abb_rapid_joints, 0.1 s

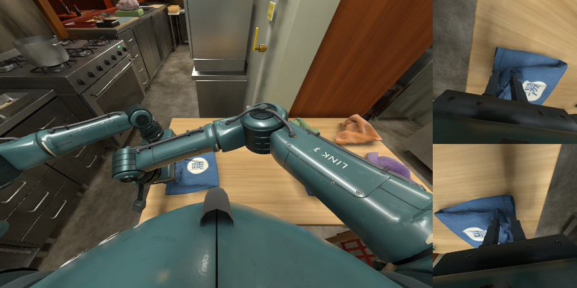R joints 81 -22 -105 79 68 -89 98, 347 166 840, 31 -13 -94, -8 98 -17, 24. L joints 65 49 -79 101 83 -74 -125, 451 176 838, 0 -26 -97, 10 -96 26, 24. Torso joints 382. Base. Head 0 49. Camera 107 0 1307, 66 0 -75, 0 -100 0
T_ROB_R: MoveAbsJ [80.6,-21.8,-105.1,78.6,67.8,-88.9,97.9], vmax, fine, tool0;
T_ROB_R: g_MoveTo 24.1;
T_ROB_L: MoveAbsJ [65.3,49.2,-78.9,101.3,82.6,-74.0,-125.1], vmax, fine, tool0;
T_ROB_L: g_MoveTo 24.2;
Set_torso [381.6];
Set_base [0.0,0.0,0.0];
Set_head [0.1,48.8];

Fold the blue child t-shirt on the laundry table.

T_ROB_R: MoveAbsJ [80.5,-21.8,-104.9,78.6,67.4,-88.2,98.2], vmax, fine, tool0;
T_ROB_R: g_MoveTo 27.3;
T_ROB_L: MoveAbsJ [65.7,49.1,-79.3,101.3,81.8,-75.0,-124.7], vmax, fine, tool0;
T_ROB_L: g_MoveTo 27.4;
Set_base [0.0,-0.2,0.0];
